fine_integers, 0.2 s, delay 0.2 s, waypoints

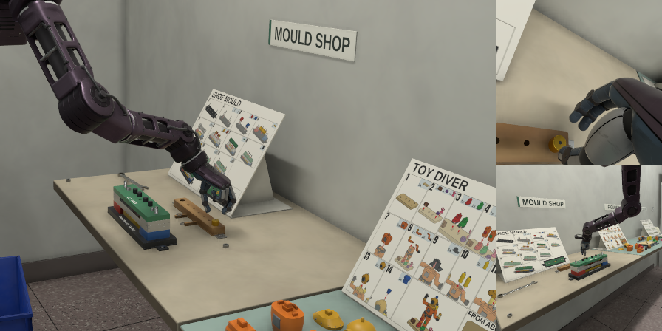R 420 -391 62, 0 0 -100, 71 -70 0, 27, tips 13 20 104, 20 59 105, 5 59 105, -8 34 56, -18 34 49. Base. Camera -592 -1534 594, 67 69 -27, 72 -69 4
42026,-39107,6230,-28957,-12100,-45,2691,1256,1979,10445,1985,5934,10488,507,5925,10483,-844,3403,5559,-1844,3385,4881,0,0,0

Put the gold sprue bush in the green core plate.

41935,-39125,4152,-28906,-12209,-43,2688,1254,1940,10446,1997,6006,10502,504,5930,10480,-847,3392,5471,-1804,3389,4778,-2,18,1
